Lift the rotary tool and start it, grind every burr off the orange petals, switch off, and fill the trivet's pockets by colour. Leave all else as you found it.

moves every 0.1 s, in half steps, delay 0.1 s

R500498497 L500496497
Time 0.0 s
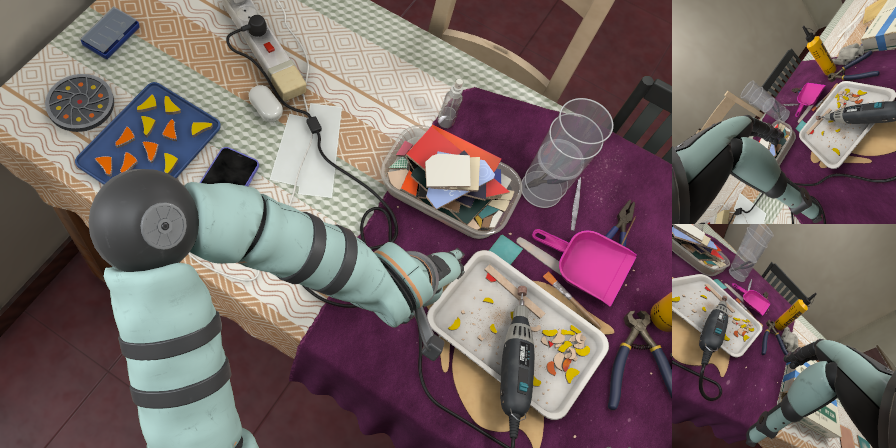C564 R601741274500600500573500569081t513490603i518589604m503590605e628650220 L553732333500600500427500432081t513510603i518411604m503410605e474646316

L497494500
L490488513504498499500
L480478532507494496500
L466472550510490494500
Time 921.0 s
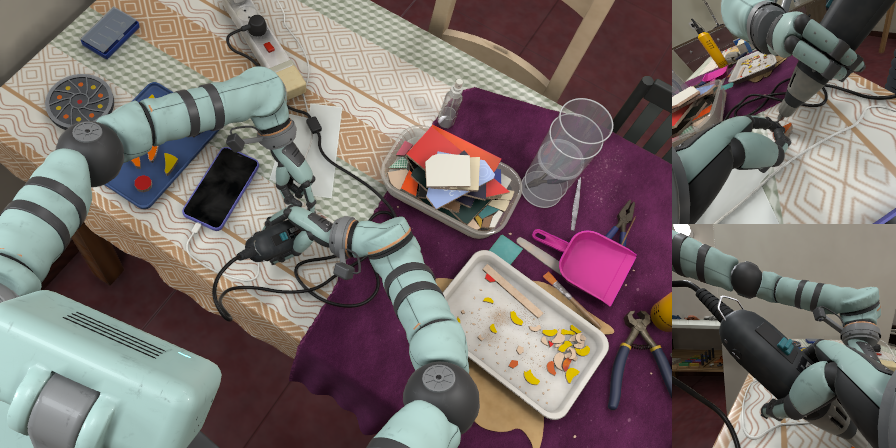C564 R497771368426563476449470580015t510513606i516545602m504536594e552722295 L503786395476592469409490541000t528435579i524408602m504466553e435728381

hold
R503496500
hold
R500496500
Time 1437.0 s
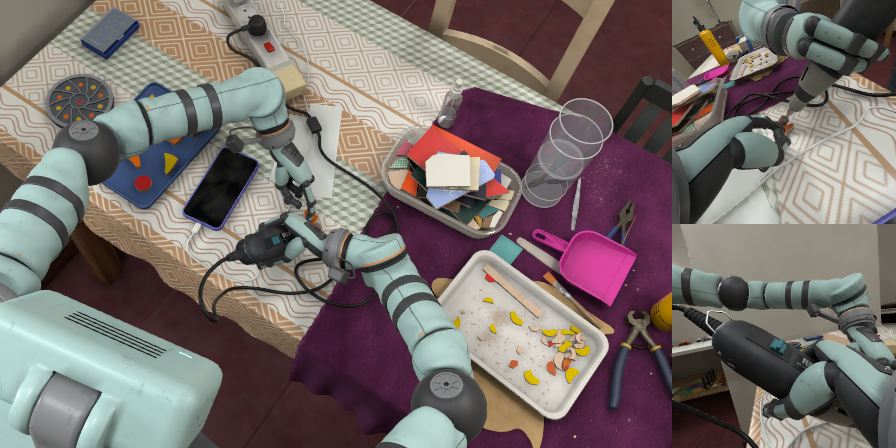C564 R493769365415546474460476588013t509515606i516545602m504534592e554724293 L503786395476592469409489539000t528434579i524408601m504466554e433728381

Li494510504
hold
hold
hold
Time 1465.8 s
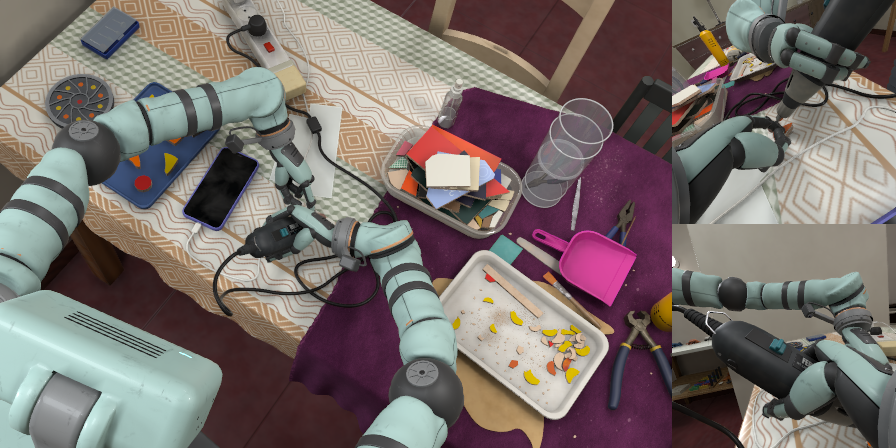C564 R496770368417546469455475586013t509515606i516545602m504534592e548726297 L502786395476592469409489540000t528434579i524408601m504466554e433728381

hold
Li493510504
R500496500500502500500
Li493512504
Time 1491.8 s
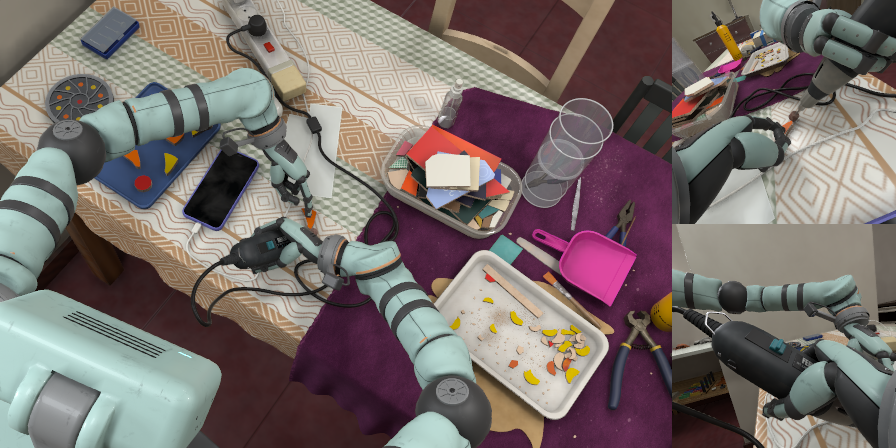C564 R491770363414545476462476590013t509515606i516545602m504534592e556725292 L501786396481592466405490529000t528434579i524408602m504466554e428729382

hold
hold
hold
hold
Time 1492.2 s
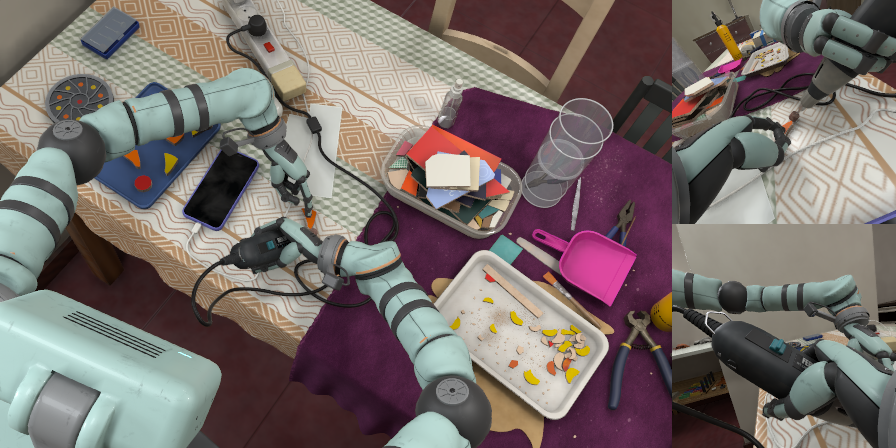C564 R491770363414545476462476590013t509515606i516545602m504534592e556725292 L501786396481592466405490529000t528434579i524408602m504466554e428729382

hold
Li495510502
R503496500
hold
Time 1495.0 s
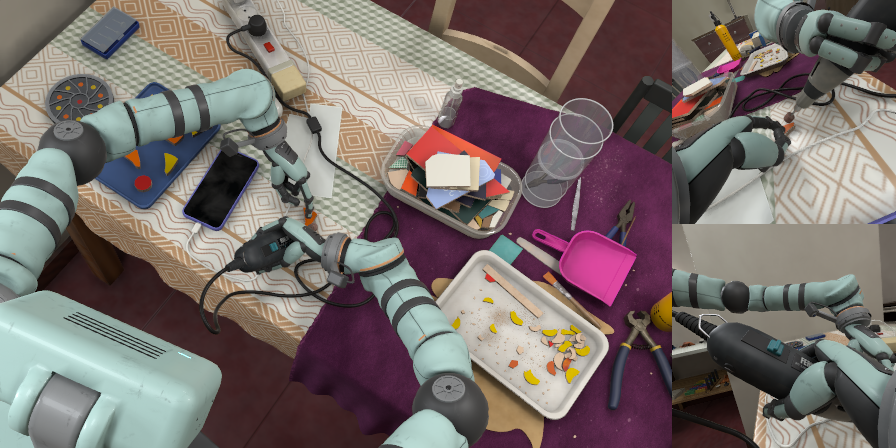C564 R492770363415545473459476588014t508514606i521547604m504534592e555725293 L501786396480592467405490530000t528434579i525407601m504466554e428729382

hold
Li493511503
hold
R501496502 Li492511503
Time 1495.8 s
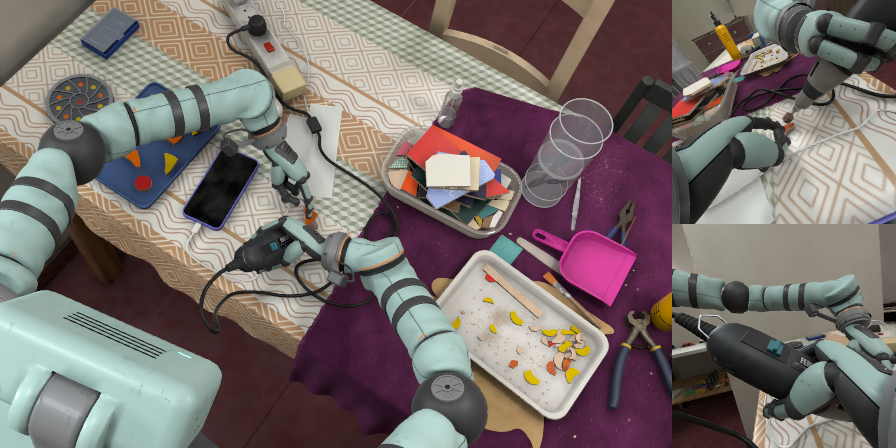C564 R492769363415545473459476588014t508514606i521547604m504534592e554725293 L501786396480592467405490530000t528434579i525407602m504466554e428729382

Li492513503
hold
hold
hold
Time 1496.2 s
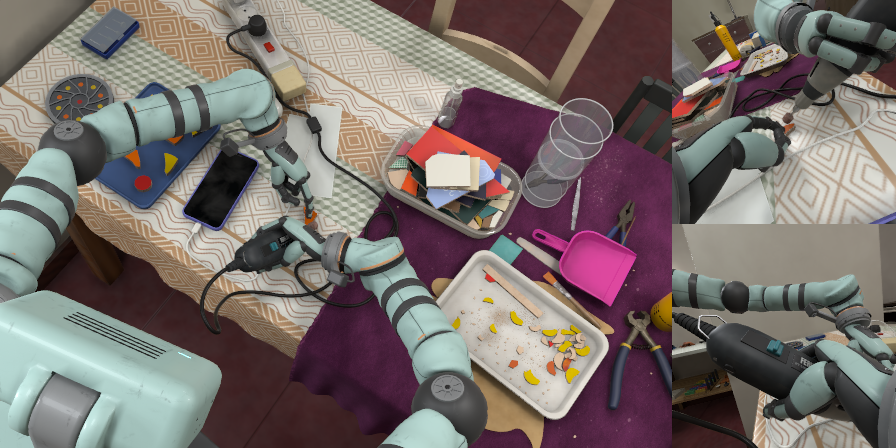C564 R492769363415545473459476588014t508514606i521547604m504534592e554725293 L501786396480592467405490530000t528434579i524407602m504466554e428729382

Li492513504
hold
hold
R501496502
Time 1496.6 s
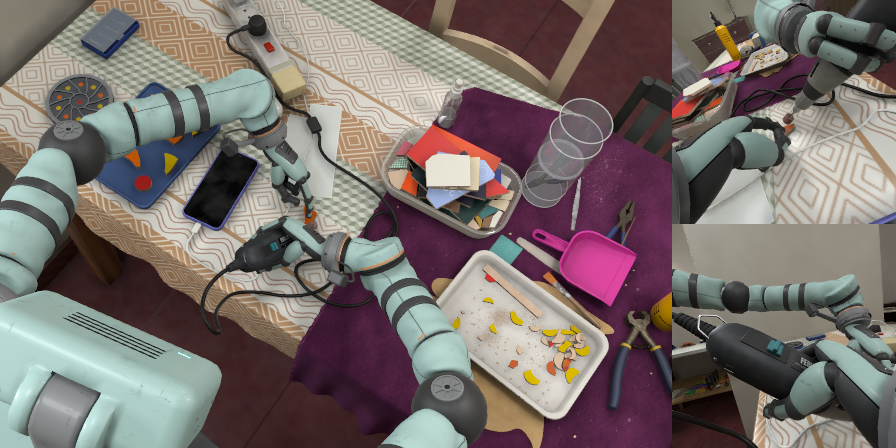C564 R492769363415545473459476588014t508514606i521547604m504534592e554725293 L501786396480592467405491530000t528434579i524408602m504466554e428729382

Li493513503
hold
hold
hold
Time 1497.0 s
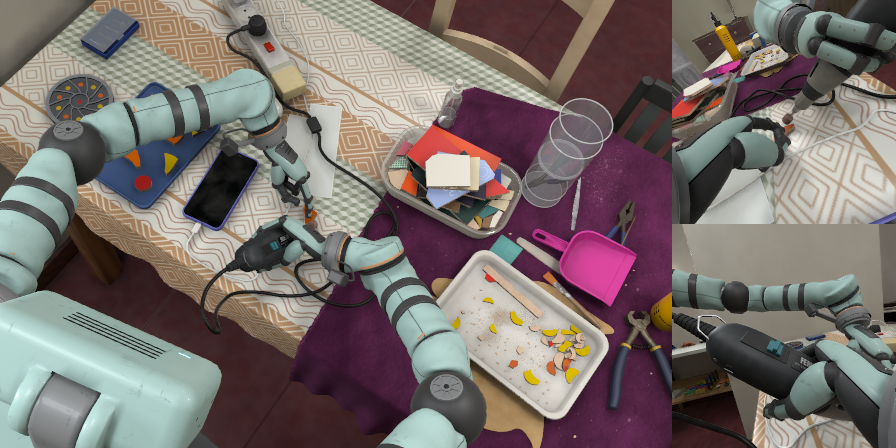C564 R492769364415545473459476588014t508514606i521547604m504534592e554725293 L501786396480592466405491530000t528434579i524408602m504466554e428729382

R503496500
hold
hold
hold
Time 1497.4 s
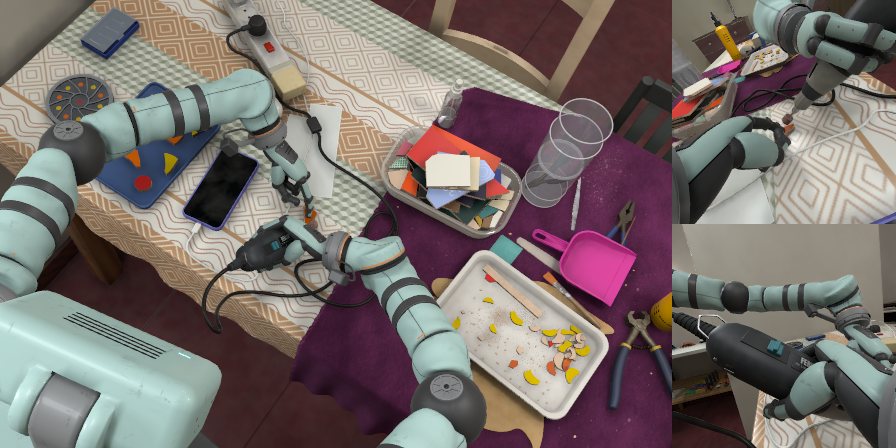C564 R492769364415545473459476588014t507514606i521547604m504534592e554725293 L501786396480592466405491530000t528434579i524408602m504466554e428729382

R501496502 Li494512503
hold
hold
hold
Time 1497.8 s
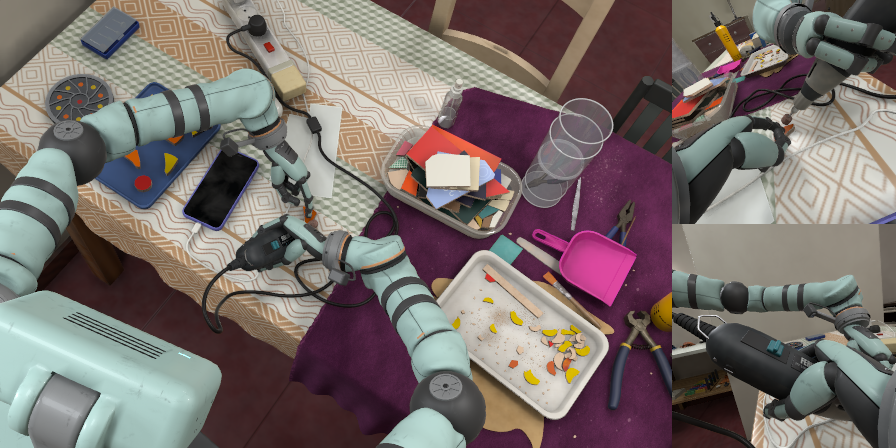C564 R492769364415545473459476588014t507514606i521547604m504534592e554725293 L501786396480592466405491530000t528434579i524408602m504466554e428729382

hold
R501496502
hold
hold
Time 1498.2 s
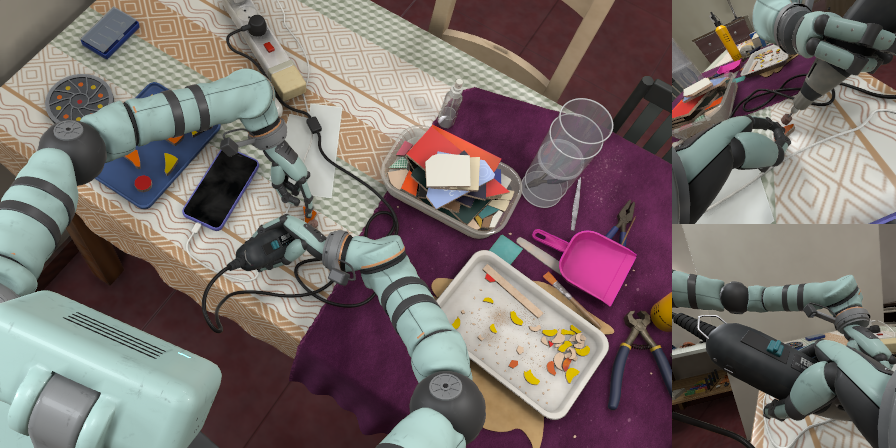C564 R492769364415545473459476588014t507514606i521547604m504534592e554725293 L501786396480592466405491530000t528434579i524408602m504466554e428729382

hold
R503496497
R507492496
R515486493 Li494511504
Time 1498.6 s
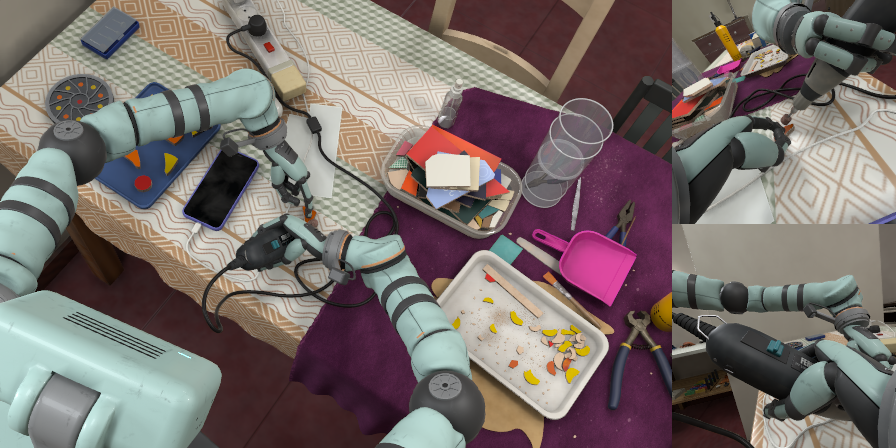C564 R493769364415545473459476588014t507514606i521547604m504534592e554725293 L501786396480592466405491530000t528434579i524408602m504466554e428729382

R522482486499500498500
R532474473
R544468460497502497500 L495516497i493510503
R555464448495504497500 L495508497
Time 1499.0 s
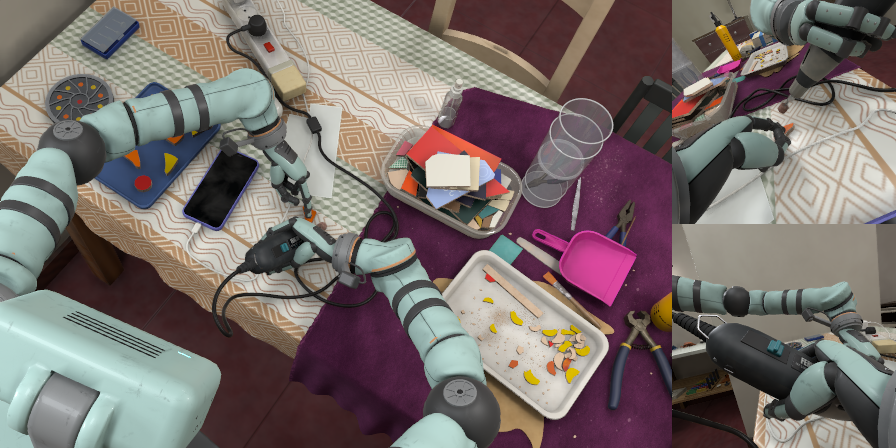C564 R497766361415545473459477588014t507514606i521547604m504534592e559721290 L501786396480592466405491530000t528434579i525407602m504466554e428729382

R560462441495504497500 L496498495i493511503
R562458440496502495500e546448443 L496484495506494510500e498478504
R559458440496502495500e539448444 L499474496506486508500i495511503e487472506
R555458441496504495500e533454443 L502476493510470505500i498508501
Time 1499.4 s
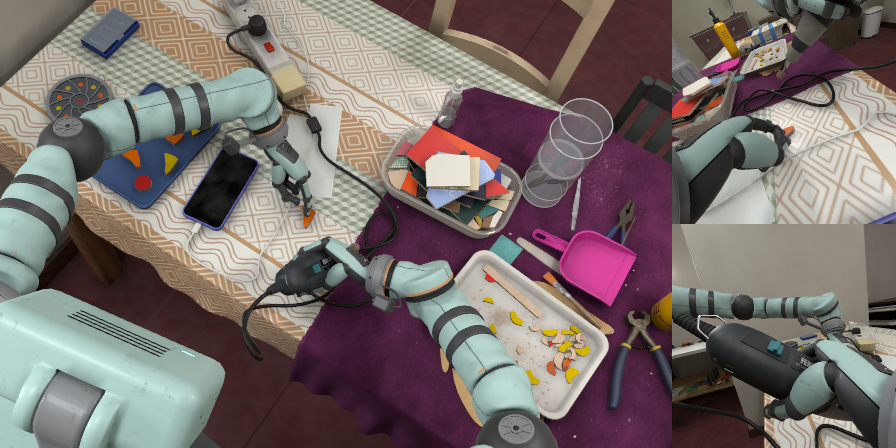C564 R512758347415547475462481591014t507515606i521547604m504534592e573708273 L501784396478592468405486527000t528434579i519416605m504466554e426726383

R550464445495502497500e526462447 L508484491515456506500i504496499
R538472458496500498500e516474463 L512490490517450504500i505492498
R526482472497500497500e509486479 L512494490515448503500i505492498
R512490487e502494493 L512494490514448501500i503493498
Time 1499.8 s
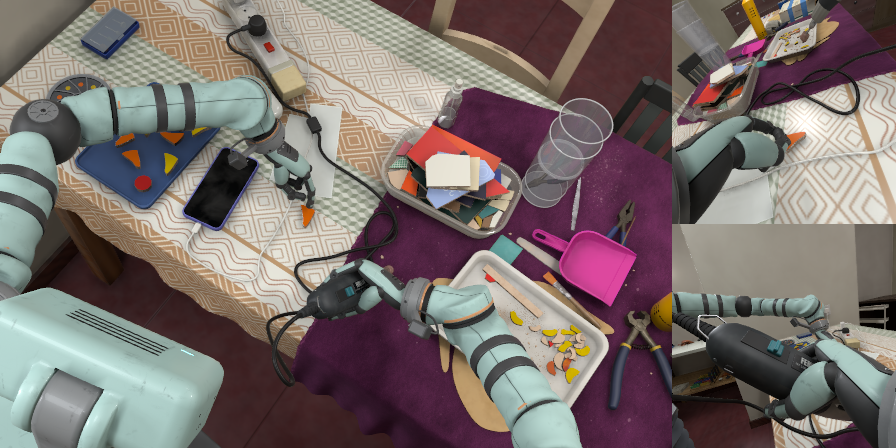C564 R520752338416548476464484592014t507515606i521547604m504534592e577703265 L503782395484594471402482498000t528434579i521415605m504466554e420721385

Re498498504 L512494490514448501500i502495498
R499496498500500500500 L512492490517448501500
L512494490515448503500
L514492488514448501500
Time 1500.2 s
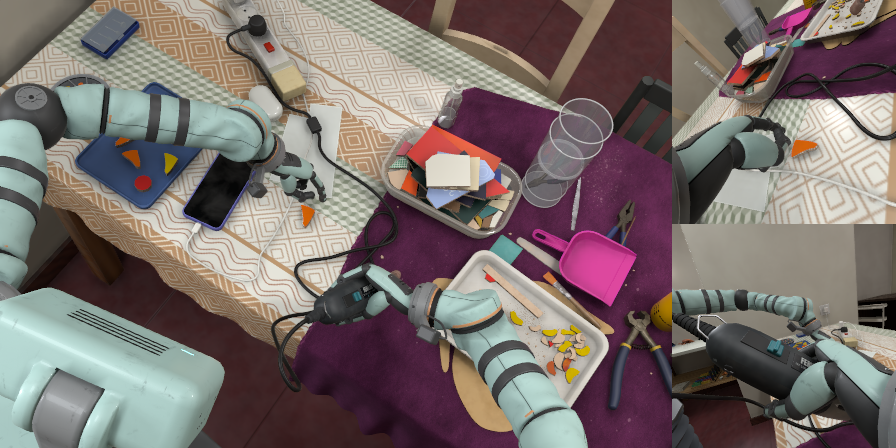C564 R522751337416548475464485592014t507515606i521547604m504534592e578701263 L506781393493597477411484458000t528434579i524408602m504466554e418713386

L514492488515448503500
L513492491517446501500
L515494490517446501500
L515494490515448503500
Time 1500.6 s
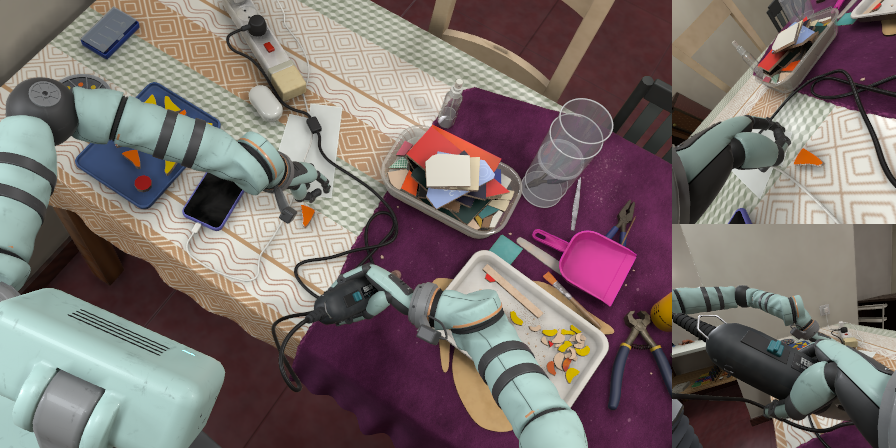C564 R522751337416548475464484592014t507515606i521547604m504534592e578701263 L510780391499599489438490422000t528434579i524408602m504466554e426711385

L514494488514450501500
L511492491513458500500
L506494492510470502500
L503496495504484502500
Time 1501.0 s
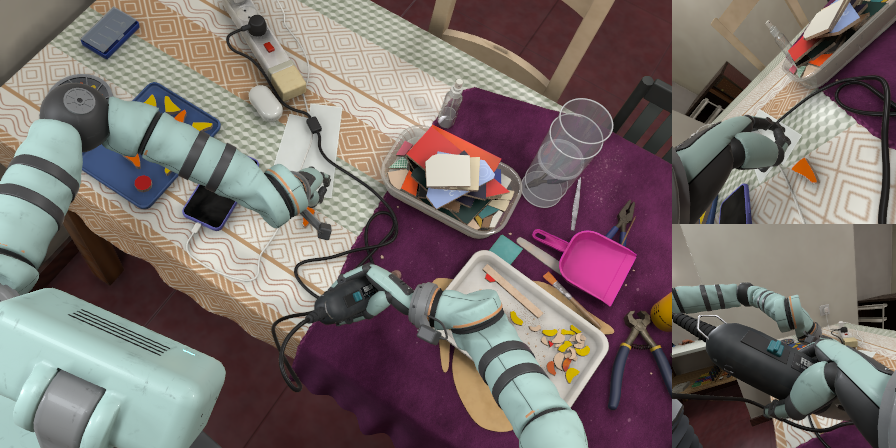C564 R522751337416548475464484592014t507515606i521547604m504534592e578701263 L513779390501600499467499405000t528434579i524408602m504466554e436711383

hold
hold
hold
hold
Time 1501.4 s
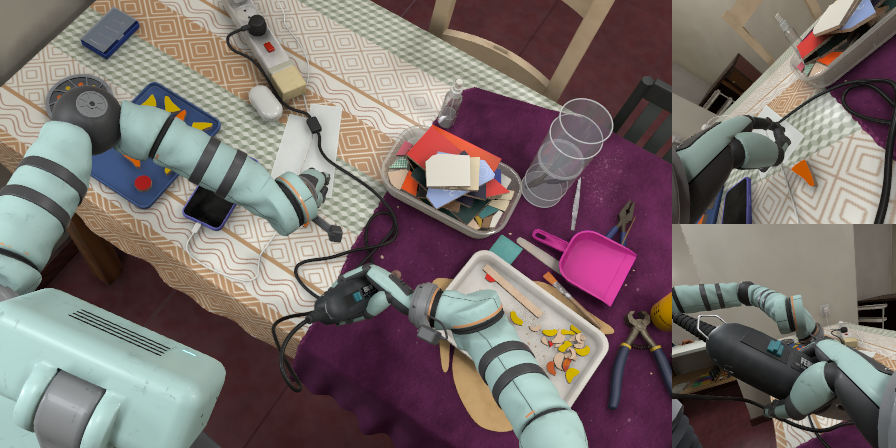C564 R522751337416548475464484592014t507515606i521547604m504534592e578701263 L514779389500600500472500404000t528434579i524408602m504466554e437711383

hold
R496494495
hold
hold
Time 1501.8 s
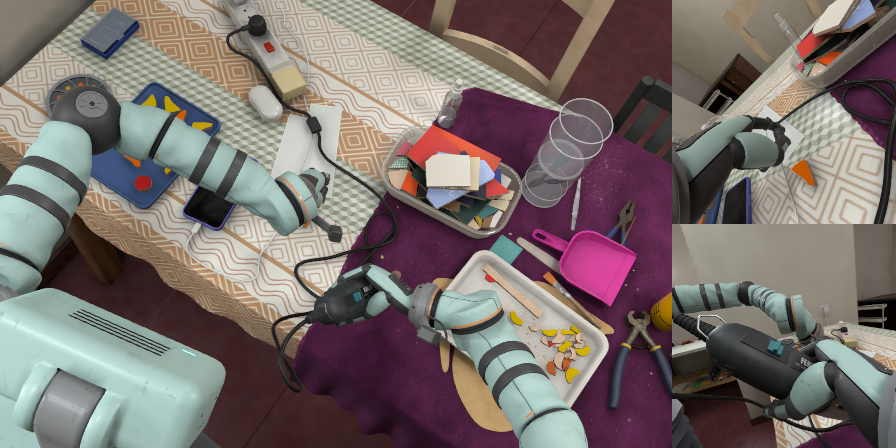C564 R522751336416548475464484592014t507515606i521547604m504534592e578701263 L514779389500600499472499404000t528434579i524408602m504466554e437711383

R499496498
hold
hold
L506498508502494499500
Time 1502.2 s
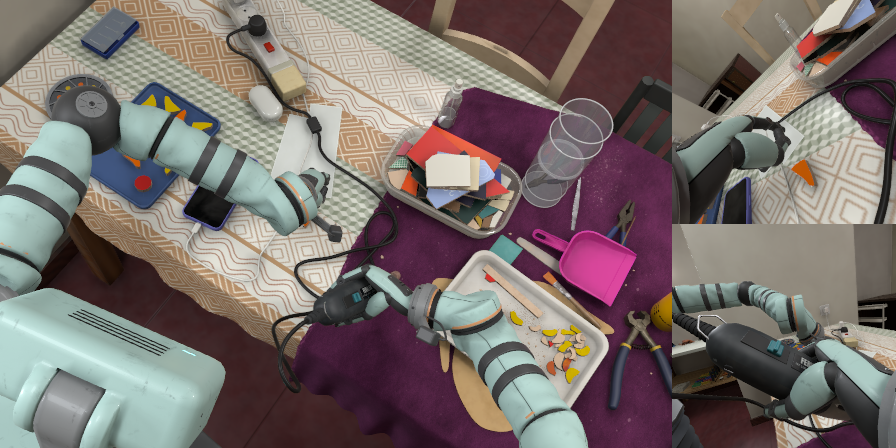C564 R522751336416548475464484592014t507515606i521547604m504534592e578701263 L514779389500600499472499404000t528434579i524408602m504466554e437711383

L516498518502488499500
L526496531500484500500
L534496537501480502500
L528496534503482500500
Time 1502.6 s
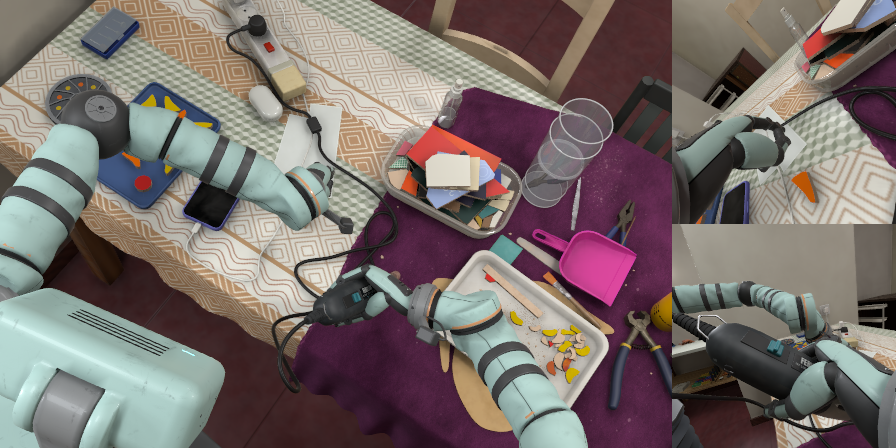C564 R522751336416548475464484592014t507515606i521547604m504534592e578701263 L518779395500600499481499402000t528434579i524408602m504466554e444712381

L519496523502488499500
L509496511502494499500
hold
hold
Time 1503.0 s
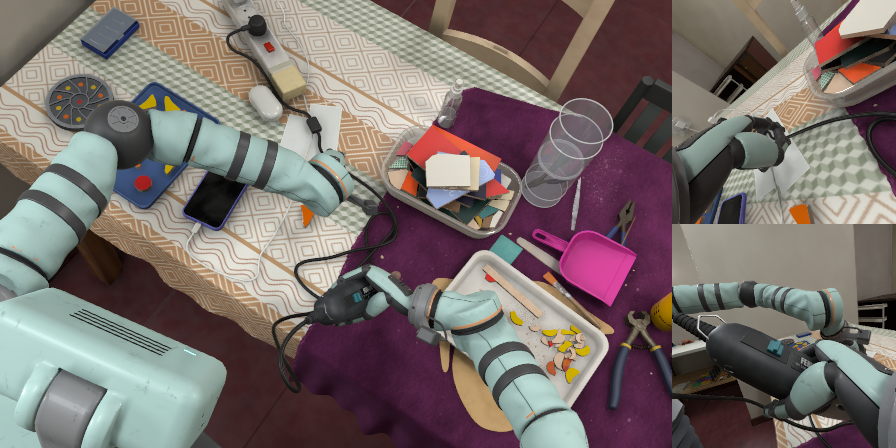C564 R522751336416548475464484592014t507515606i521547604m504534592e578701263 L522779399500600500489500401000t528434579i524408602m504466554e447713379

hold
hold
hold
hold
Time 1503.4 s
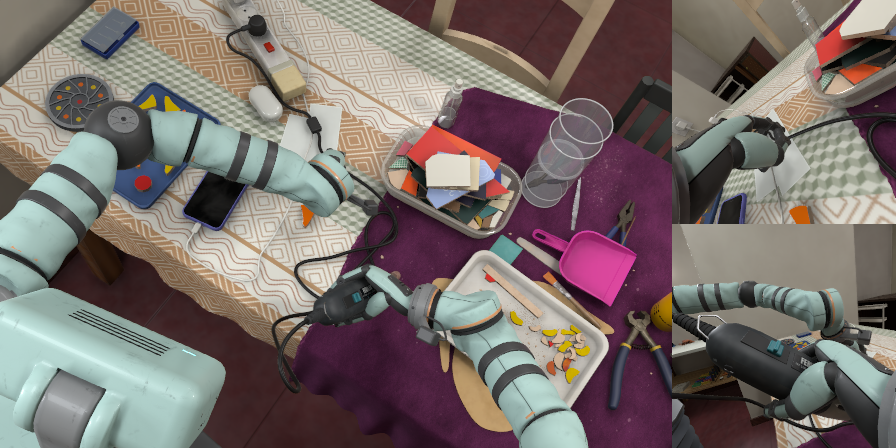C564 R522751336416548475464484592014t507515606i521547604m504534592e578701263 L522779399500600501489501401000t528434579i524408602m504466554e447713379

hold
hold
hold
hold
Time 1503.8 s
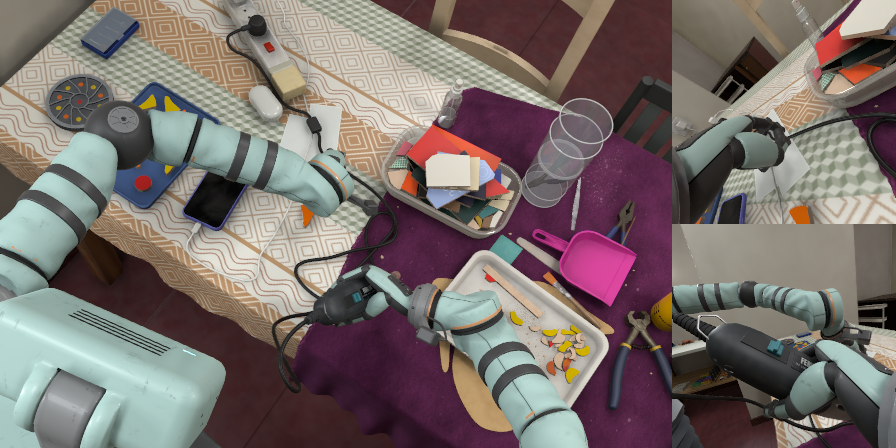C564 R522751336416548475464484592014t507515606i521547604m504534592e578701263 L522779399500600501489501401000t528434579i524408602m504466554e447713379

hold
hold
hold
hold
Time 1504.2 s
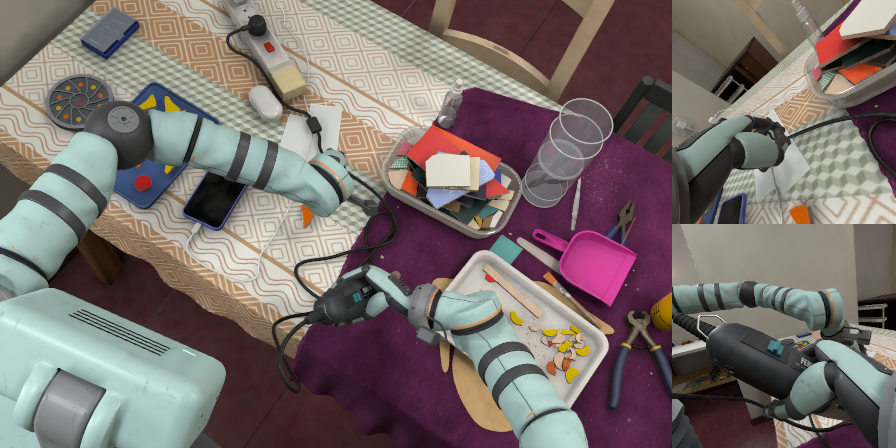C564 R522751336416548475464484592014t507515606i521547604m504534592e578701263 L522779399500600501489501401000t528434579i524408602m504466554e447713379

hold
hold
hold
hold
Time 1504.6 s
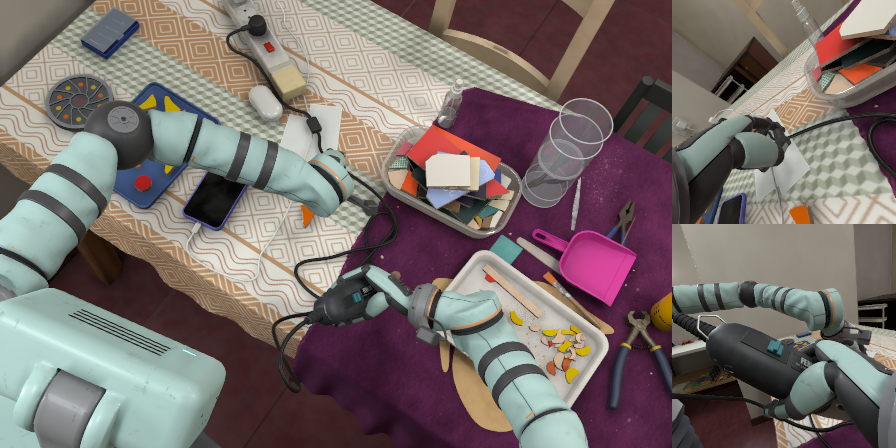C564 R522751336416548475464484592014t507515606i521547604m504534592e578701263 L522779399500600501489501401000t528434579i524408602m504466554e447713379

hold
hold
hold
hold
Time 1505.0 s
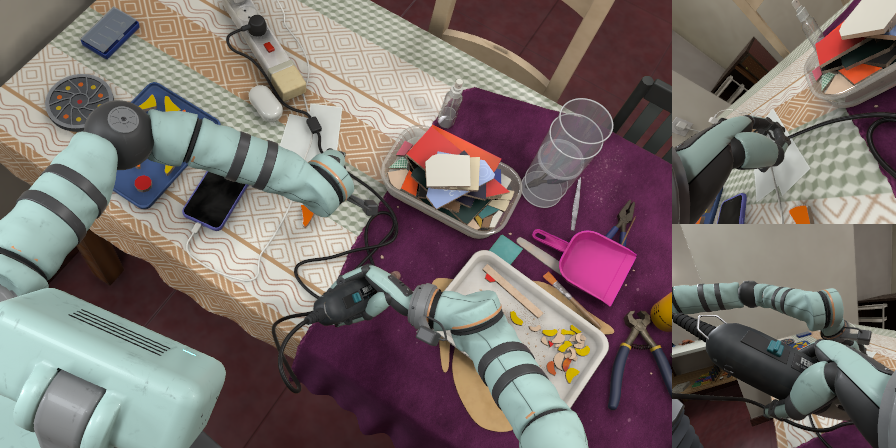C564 R522751336416548475464484592014t507515606i521547604m504534592e578701263 L522779399500600501489501401000t528434579i524408602m504466554e447713379

hold
Lt500501501
Lt499512513i497501501m500500501
Lt496533524i493502501m500499504
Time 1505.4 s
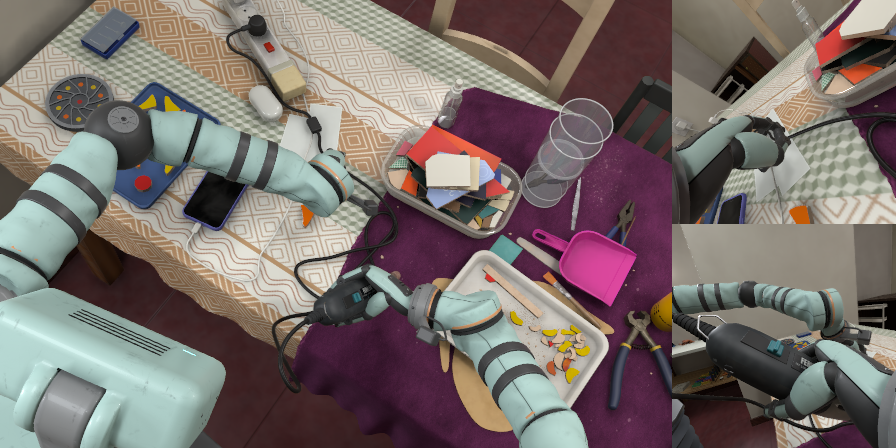C564 R522751336416548475464484592014t507515606i521547604m504534592e578701263 L522779399500600501489501401000t528435580i524408602m504466554e447713379

Lt491556525i490503502m501500505
Lt489558514m501498507
Lt488546502i495502501
Lt492527496m500498504
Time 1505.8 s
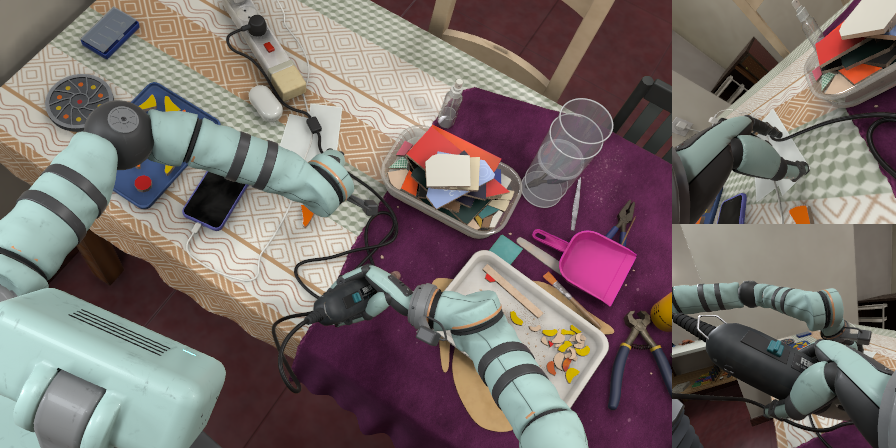C564 R522751336416548475464484592014t507515606i521547604m504534592e578701263 L522779399500600501489501401042t519492607i514410604m505465560e447713379

hold
hold
L496496495500506500500t500494500i500504501
L494498492500516500500t500488501i500510502
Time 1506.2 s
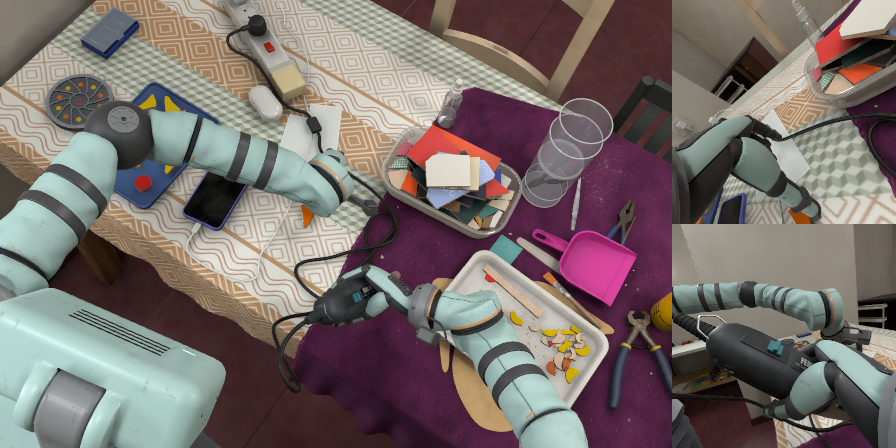C564 R522751336416548475464484592014t507515606i521547604m504534592e578701263 L522779399500600501488501401060t513510603i513411604m505464563e447713380

L489498491500528500500t500488501i500511501
L485498489500540500500t500488500i500513500
L483500486500548500500t500488500i500511500e455498515
L483500486499550498500t500489500i500512500
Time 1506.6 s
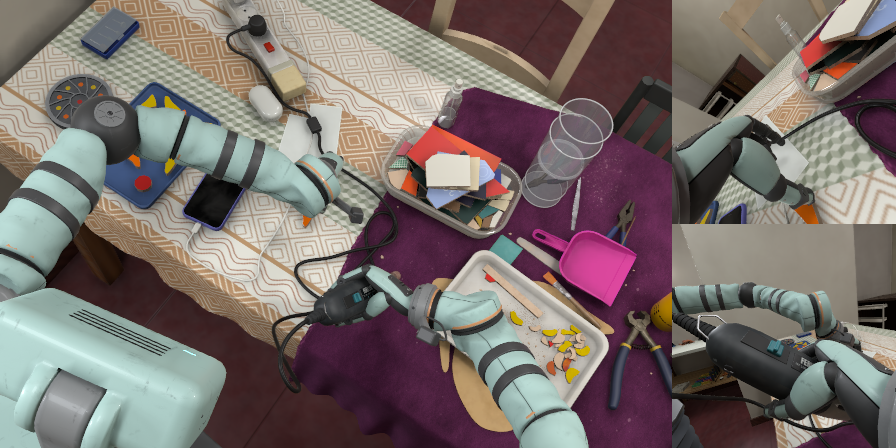C564 R522751336416548475464484592014t507515606i521547604m504534592e578701263 L520780397500600501464501407037t513495605i513426605m505464563e439713383

L483500486499552498500t500489500i500512500
L481500484500552500500t500501500i500502500
L481500484500552500500t501491499i501509499m500500499
L483500486498552501500t500501500i500503500
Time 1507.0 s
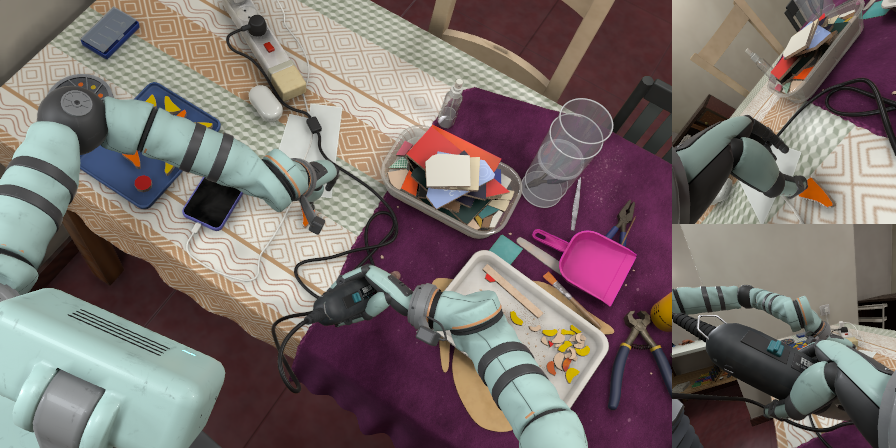C564 R522751336416548475464484592014t507515606i521547604m504534592e578701263 L517780395500600501435501424023t513485605i513437605m505464563e431713384

L484500485498550501500t500496500i500504500
L486500486500544500500t500492498i500508498
L488500489500532500500t501478494i502521493m500500498e487492500
L492498494500522500500t500498500i500502500m500500501e496492501
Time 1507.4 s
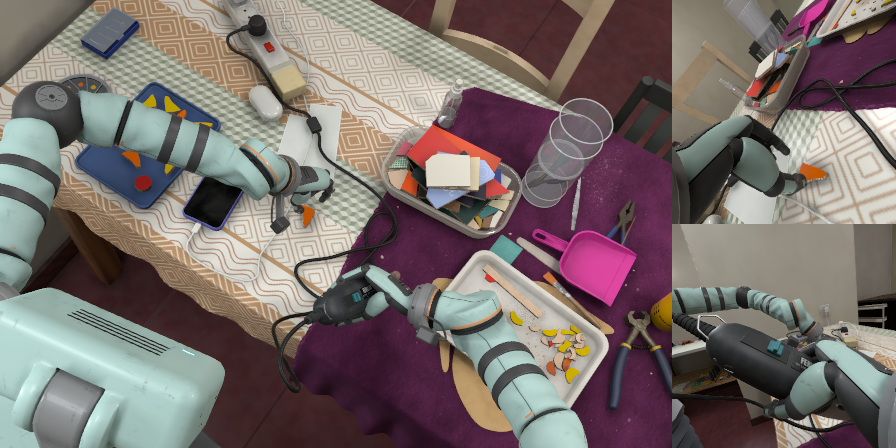C564 R522751336416548475464484592014t507515606i521547604m504534592e578701263 L514781392500600501412500453016t513481604i513442605m505464562e423712386

Lt499506502i499491503e500496500
L497498497
hold
Li500498500
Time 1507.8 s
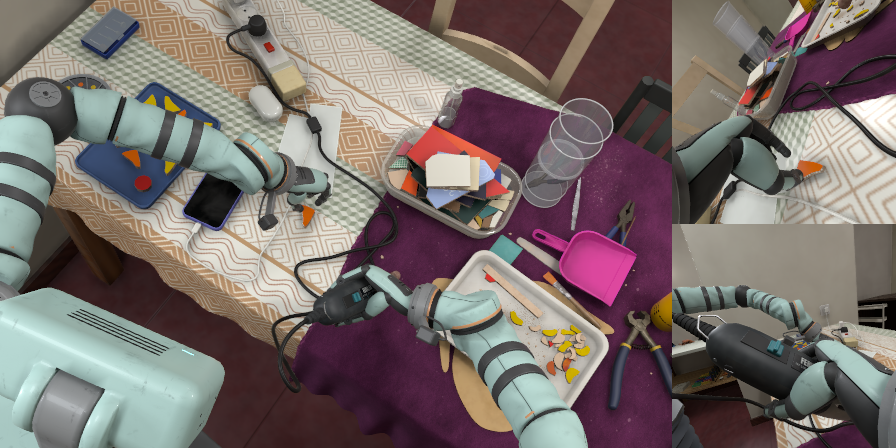C564 R522751336416548475464484592014t507515606i521547604m504534592e578701263 L513781391500600501408500462013t513479604i513442606m505464563e422711386

hold
hold
L499504498499502498500
L497514497
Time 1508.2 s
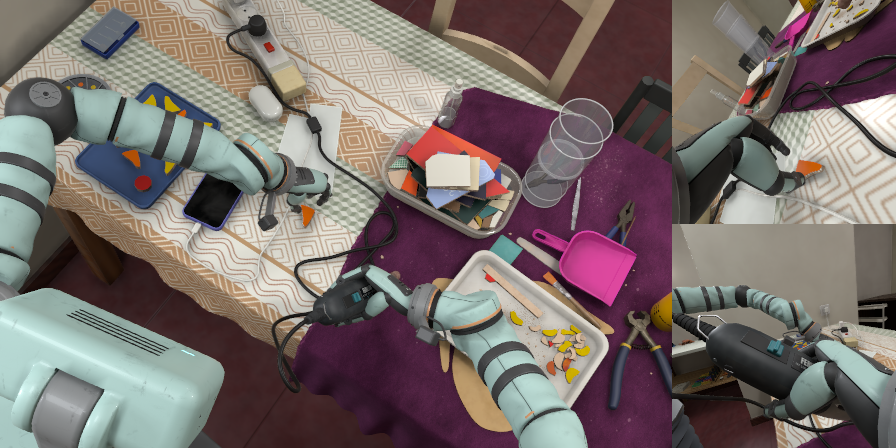C564 R522751336416548475464484592014t507515606i521547604m504534592e578701263 L513781391500600501408500462016t512481605i513441606m505464563e422711386

L497520497498500501500
L500518497498500501500
L500512497
L497508497
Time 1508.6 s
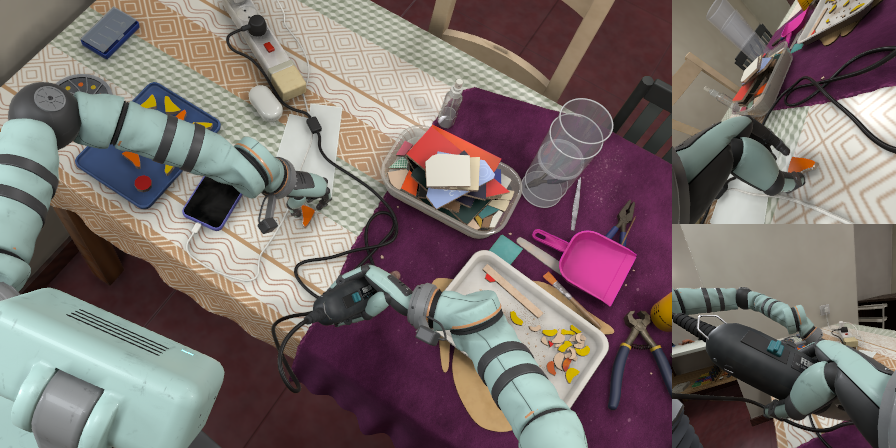C564 R522751336416548475464484592014t507515606i521547604m504534592e578701263 L513786391500600499407500463016t512481605i513440606m505464563e423713385

hold
hold
hold
Lt501493500i500506500
